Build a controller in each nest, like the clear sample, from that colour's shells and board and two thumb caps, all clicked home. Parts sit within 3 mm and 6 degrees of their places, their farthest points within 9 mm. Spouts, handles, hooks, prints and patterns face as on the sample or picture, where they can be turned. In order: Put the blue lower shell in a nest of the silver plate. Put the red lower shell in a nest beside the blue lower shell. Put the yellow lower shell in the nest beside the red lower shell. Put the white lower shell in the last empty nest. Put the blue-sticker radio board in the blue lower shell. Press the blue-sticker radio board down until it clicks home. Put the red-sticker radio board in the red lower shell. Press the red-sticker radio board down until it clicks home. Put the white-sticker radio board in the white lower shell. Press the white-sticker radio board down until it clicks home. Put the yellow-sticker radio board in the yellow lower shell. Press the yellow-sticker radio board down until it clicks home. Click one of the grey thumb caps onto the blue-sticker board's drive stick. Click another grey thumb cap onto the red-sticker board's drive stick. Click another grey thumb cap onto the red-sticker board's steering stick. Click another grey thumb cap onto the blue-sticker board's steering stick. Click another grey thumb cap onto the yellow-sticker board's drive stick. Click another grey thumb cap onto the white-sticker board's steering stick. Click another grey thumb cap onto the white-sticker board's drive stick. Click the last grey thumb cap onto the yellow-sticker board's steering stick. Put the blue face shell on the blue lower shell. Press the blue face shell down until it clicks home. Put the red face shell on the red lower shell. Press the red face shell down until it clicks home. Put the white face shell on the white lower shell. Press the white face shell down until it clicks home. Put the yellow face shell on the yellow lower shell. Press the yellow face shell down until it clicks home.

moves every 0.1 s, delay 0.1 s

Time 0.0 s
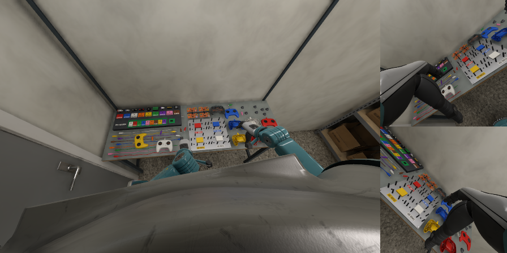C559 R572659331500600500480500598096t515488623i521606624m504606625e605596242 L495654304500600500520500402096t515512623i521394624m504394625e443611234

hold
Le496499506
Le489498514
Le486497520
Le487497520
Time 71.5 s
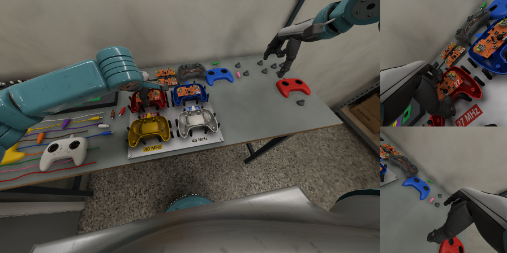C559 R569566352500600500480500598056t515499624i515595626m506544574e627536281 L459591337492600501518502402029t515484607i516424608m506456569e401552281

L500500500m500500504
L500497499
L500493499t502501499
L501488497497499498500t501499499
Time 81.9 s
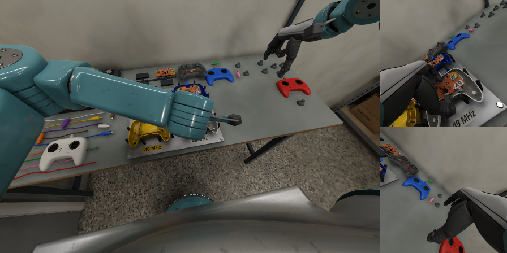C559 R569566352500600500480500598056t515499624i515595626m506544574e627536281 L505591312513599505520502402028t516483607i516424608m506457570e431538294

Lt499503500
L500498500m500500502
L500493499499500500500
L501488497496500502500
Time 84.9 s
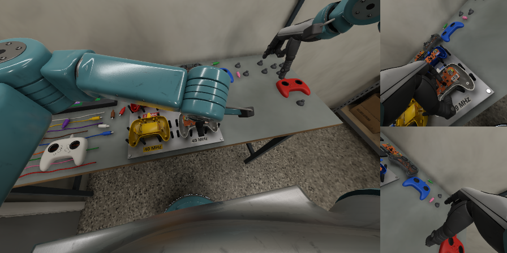C559 R569566352500600500480500598069t515490624i515603625m506544574e627537281 L506589306503599486520486403028t516483607i516423608m506457574e436536295

hold
hold
hold
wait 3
R492501503t500509502i500495501 L500491500e500492500
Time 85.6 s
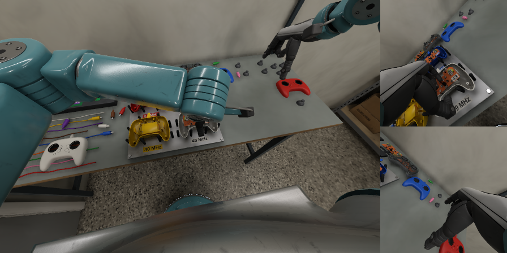C559 R569566352500600500480500598070t515488623i515603625m506544574e627537281 L506589306503599486520486403028t516483607i516423608m506457574e436536295

R482502506t500514502i500490501 L499482500e500480499
R468504511t500515499i500489500 L492475501e492472498
R458505514t500512495 L482473502e482473496
R451506516t500510489i500493491 L466477503501500500500e467471491
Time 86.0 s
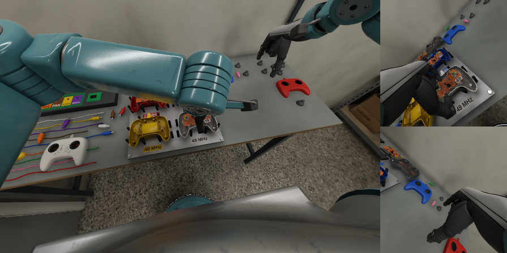C559 R559567355500600500480500598050t515503624i515591626m506544574e619538291 L503581307503599487521486403028t516483607i516423608m506457574e433526294

R448505517t501511484i501489483 L454484504e454477486
R447505517t500505491i501489484 L447490504501500501500e447489483
R447506517t500505492i500497492 L445494504502500501500e445497479
R448507518t499501498i499501500 L444495505502500501500
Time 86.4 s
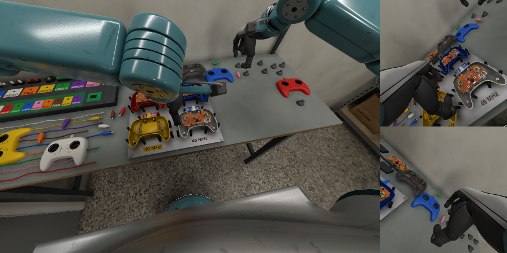C559 R537569362500600500480500598032t516514610i516578609m506544574e603540307 L484574308503599489520488403028t516483607i516423608m506457574e411520286

R448505517t500503499i500499501m500500499 L445494504502500501500
R448506517t500501499i500498498m499500500 L445495504502500501500
R448506517t500501500i500499499m499500500 L445495505502500501500
R448506517t500503499i500498499m500500498 L445495505502500501500
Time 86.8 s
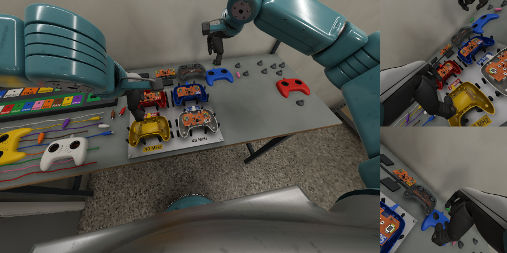C559 R514572369500600499480501598029t516517608i516577609m506544574e582542316 L460572310502600492520492402028t516483607i516423608m506457574e390522272

R448505517t501505499i501495499m501500497 L445494504502500501500
R448505517m501500497 L445494504502500501500
R448506517t500498499i500501499m500500502e444494504 L445495504502500500500
R448508518e442493499 L445495505502500500500
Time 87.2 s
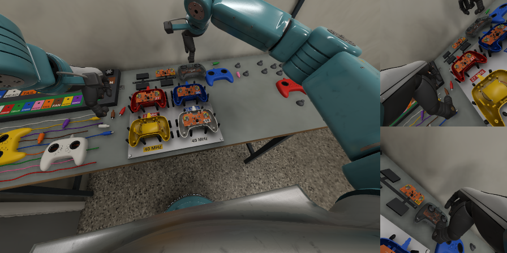C559 R492574376500600499480501598023t516521607i517573608m506544571e558540319 L437570312501600495520495402028t516483607i516423608m506457574e375527252

R450511517 L445495505502499501500
R459521514 L445494505502499501500
R470529510e459502488 L446494504502500501500
R484529506e477502492 L448495504
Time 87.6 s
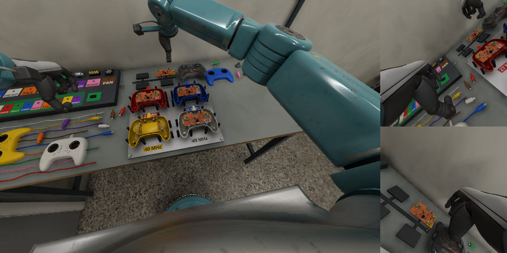C559 R473581382500600499480501598028t516517606i516577608m506544574e535539315 L413567313501600498521498402028t516483607i516423608m506457574e369530234

R495522503e492503498 L452496504502500501500
R500513502 L463497503
L475497502
L487498501
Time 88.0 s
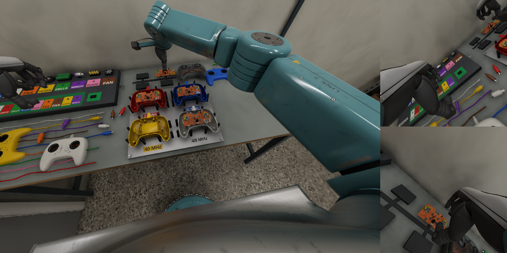C559 R470589383500600500480500598028t516517606i516577608m506544574e533540314 L396566314500600500521500402028t516483607i516423608m506457574e368531226

hold
hold
R500501500
hold
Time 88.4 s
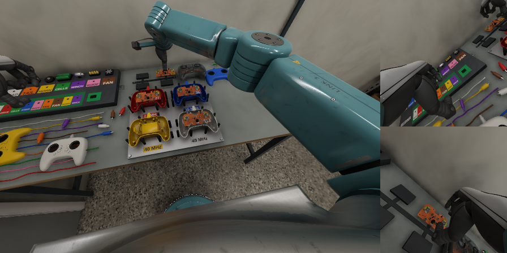C559 R470589383500600500480500598028t516517606i516577608m506544574e533540314 L392566315500600500521500402028t516483607i516423608m506457574e368531225

hold
R500506500500499500500
R501513501
R501521501
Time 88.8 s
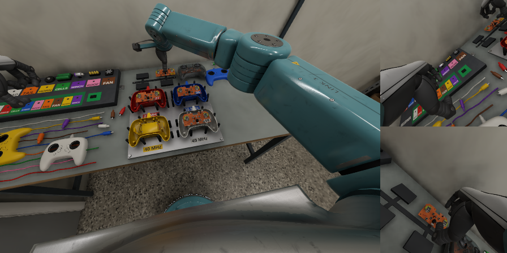C559 R470592383500600500479500598028t516517606i516577608m506544574e533542314 L393566315500600500521500402028t516483607i516423608m506457574e368531225

R500523501
R500520500
R500513500
R500507500
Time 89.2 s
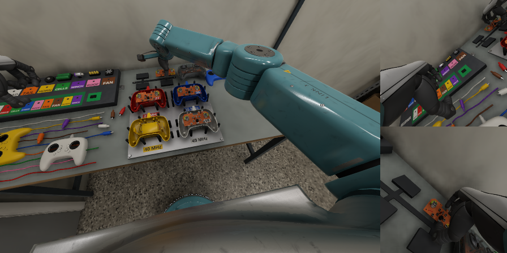C559 R470599383500600500479500598028t516517606i516577608m506544574e532546313 L393566315500600500521500402028t516483607i516423608m506457574e368531225

hold
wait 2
Rt501505500i501495500
hold
Ri501495500
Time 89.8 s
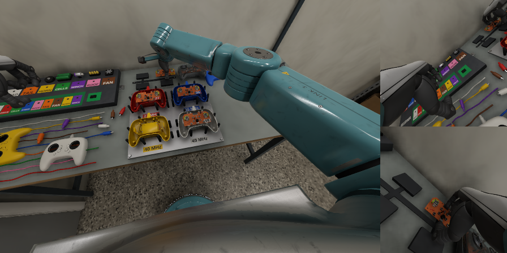C559 R470600383500600500479500598023t516520606i517573608m506544574e532547313 L393566315500600500521500402028t516483607i516423608m506457574e368531225

Rt500502500i500495500
Rt500502500i499500500
Rt500498500i500499500
Rt500499499i501498499m500500499
Rt500500499i501496498m500500497
R500497500
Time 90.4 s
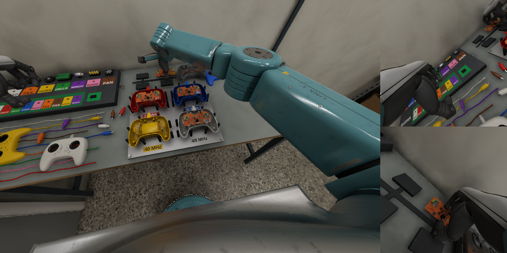C559 R470600384500600500479500598022t517521606i517571608m506544574e532546313 L393566315500600500521500402028t516483607i516423608m506457574e368531225

R500491499t500503500i500495499m500500497
R500480499t500503500m500500497
R500469500t500504499i500495499m500500497
R500465496t500506498i501494498m500500497
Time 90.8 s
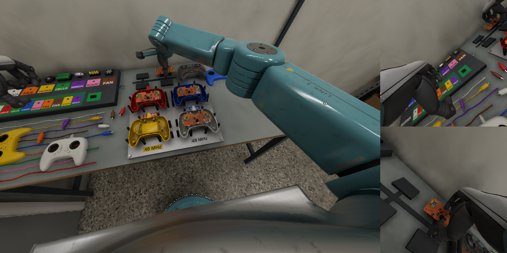C559 R470593383500600500479500598020t517522607i517570608m506544569e533543314 L393566315500600500521500402028t516483607i516423608m506457574e368531225

R499466489i501493498m500500497e512480505
R499473476m500500497
R499482462
R498491454499500500500m500500497
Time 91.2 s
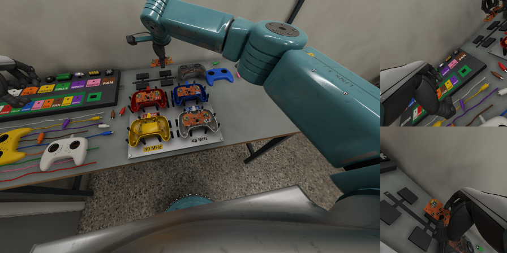C559 R470581374500600501479499598020t517522607i517570608m506544565e541537317 L393566315500600500521500402028t516483607i516423608m506457574e368531225

R498496450
R497499449e513499503
R497500449m500501499e508498502
R497500449e503499501
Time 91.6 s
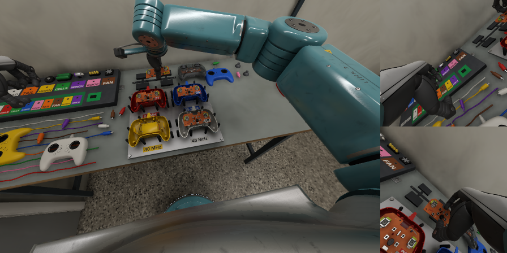C559 R469580352500600501479499598020t517522607i517570608m506544563e548536318 L393565314500600500521500402028t516483607i516423608m506457574e368531225

R497500448e499500500
R497500448e495500499
R497500448
R497501448
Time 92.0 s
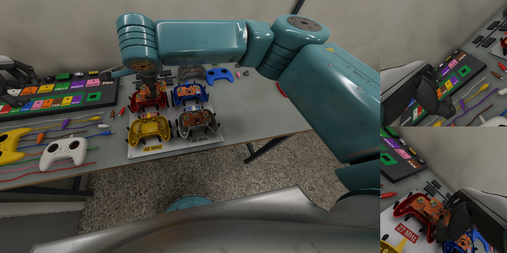C559 R468579330499600501479499598021t517522607i517570608m506545563e546536318 L393565314500600500521500402028t516483607i516423608m506457574e368531225

R497501448e483494496
R496504451e481483495
R497509455e480482494
R498514466e484493495
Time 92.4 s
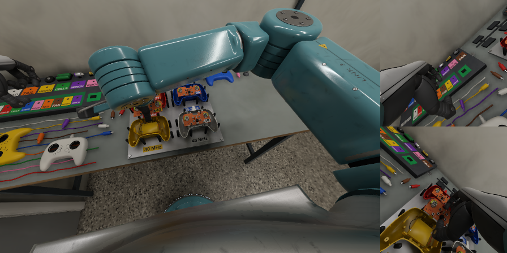C559 R467581312499600500479499598021t517522607i517570608m506545563e541534317 L393566315500600500521500402028t516483607i516423608m506457574e368531226

R499516482
R500513493
hold
hold
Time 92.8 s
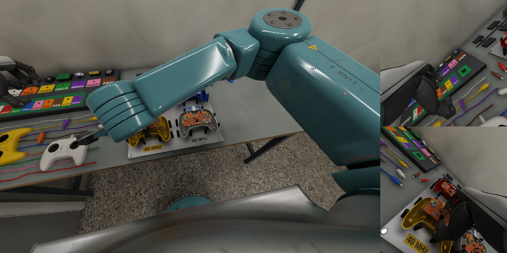C559 R467587305500600500479500598021t517522607i517570608m506545563e537534315 L393566315500600500521500402028t516483607i516423608m506457574e368531225

hold
R500502500499500502500
R500504500499499505500
R501506500499499507500
R501508500499499508500
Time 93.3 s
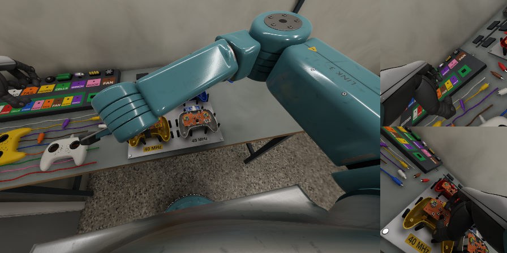C559 R467588305495600499478500598021t517522607i517570608m506545563e540536316 L393566315500600500521500402028t516483607i516423608m506457574e368531225

R501509500
R500509500499500502500
hold
hold
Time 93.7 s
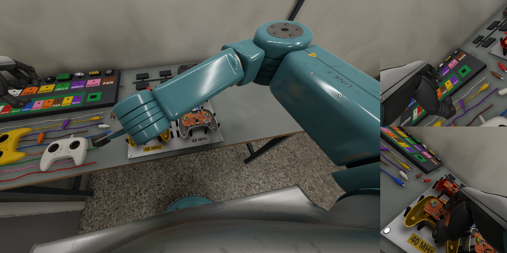C559 R467591304489599497477500597021t517522607i517570608m506545563e542538317 L393566315500600500521500402028t516483607i516423608m506457574e368531225

R500501500
hold
Rt499504499i501494498
Rt500501500i500498500
Rt500499500i500501500
Rt500498500i500502500
Rt500497500i500503500
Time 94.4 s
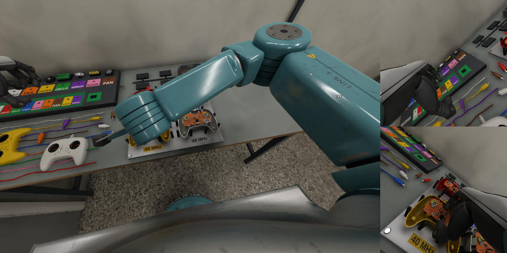C559 R467591304489599497477500597021t517522607i517570608m506545563e542539317 L393566315500600500521500402028t516483607i516423608m506457574e368531225

Rt500497500i500503500
Rt498495501i499505500m500500502
Rt497495501m500499506
Rm500498507
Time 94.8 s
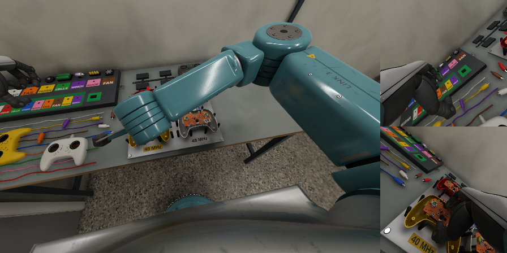C559 R467591304489599497477500597027t516518607i516575608m506545564e542539317 L393566315500600500521500402028t516483607i516423608m506457574e368531225

Rt499497500m500499507
Rt501497499i500500499m500500506
R500497500
R500493499t502498500
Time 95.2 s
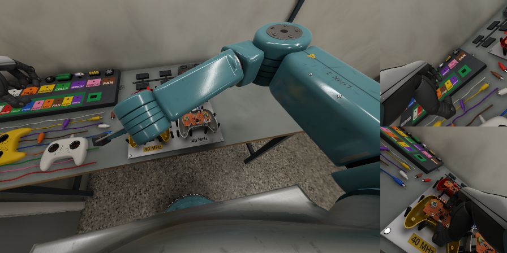C559 R467591304489599497477500597030t515515607i516577608m506543573e542538317 L393566315500600500521500402028t516483607i516423608m506457574e368531225

R501489496498500497500t501500499
R501488493495500493500t501502499
R501494489493501491500
R502502486493501491500
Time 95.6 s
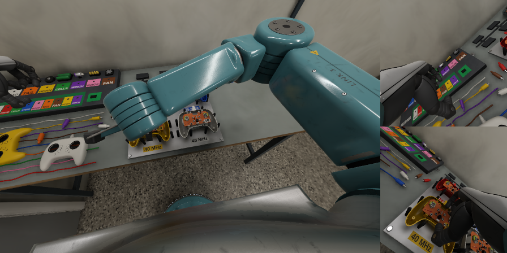C559 R467587303494600494478505597029t516516607i516576607m506544574e540536317 L393566315500600500521500402028t516483607i516423608m506457574e368531225

R501507490496501494500
R500509496498500497500e495501499
R500510500
R500510501
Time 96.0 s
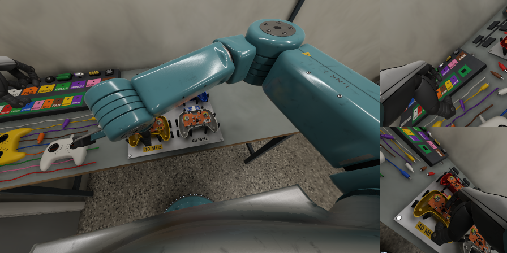C559 R468590298503599487479514597028t516517607i516576607m506544574e536537315 L393566315500600500521500402028t516483607i516423608m506457574e368531225

R500511500i500501501
R500512499
R500512499i499503503
R501510499i499504504
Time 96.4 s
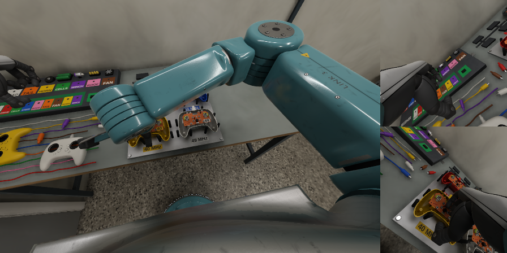C559 R468591299502599489480511597027t516517607i517574604m506544574e536537316 L393565315500600500521500402028t516483607i516423608m506457574e367531226

R501506498i499505506
R500501498i499506506
R500497499i499506506
R500495500i499506504
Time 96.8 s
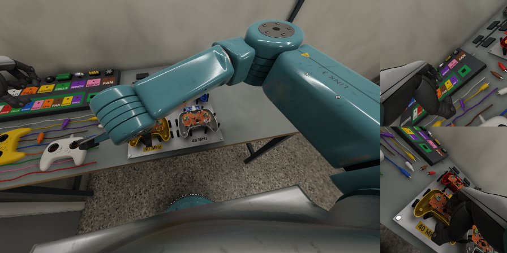C559 R468590299502599488479512597028t516517607i516575607m506544574e536537316 L393565315500600500521500402028t516483607i516423608m506457574e368531225

R501496500
hold
hold
Ri500498498
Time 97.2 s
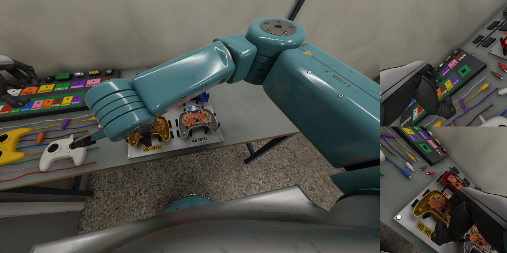C559 R469589298503599487479513597030t516517607i516580610m506544574e537536315 L393565314500600500521500402028t516483607i516423608m506457574e368531225

R499499500i501497497
R499494500e500491500
R500487500i500498499e500482499
R500479500e501475499
R500475501e501471498
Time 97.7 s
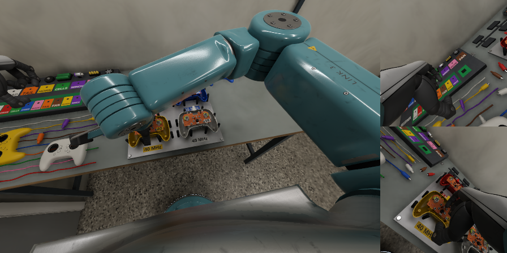C559 R468585298503599487479513597028t516517607i516577608m506544574e537530315 L393566315500600500521500402028t516483607i516423608m506457574e368531225

R500478501e501474497
R500483500e501480497
R500490499
R500497500
